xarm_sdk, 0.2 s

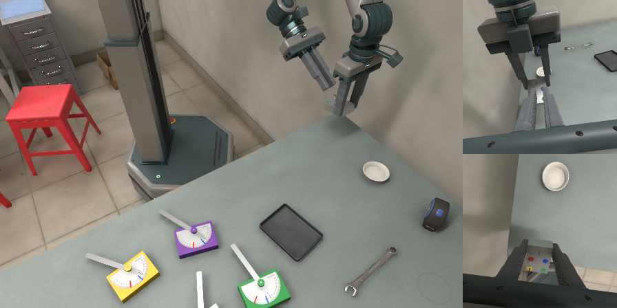R 625 -454 126, 0 0 -100, -81 -58 0, 50. L 573 -401 168, 53 -66 -53, -80 -60 -4, 14. Camera 334 -1219 769, -4 67 -74, 100 4 -2
right.set_servo_cartesian([624.8, -453.7, 126.1, -179.8, -0.1, -54.2])
right.set_gripper_position(329)
left.set_servo_cartesian([572.9, -401.4, 167.7, -175.2, -57.7, -57.1])
left.set_gripper_position(93)

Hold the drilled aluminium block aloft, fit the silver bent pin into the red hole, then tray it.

right.set_servo_cartesian([624.9, -453.6, 126.9, -179.9, 0.0, -54.2])
right.set_gripper_position(263)
left.set_servo_cartesian([564.9, -401.1, 170.3, -175.2, -57.6, -57.0])
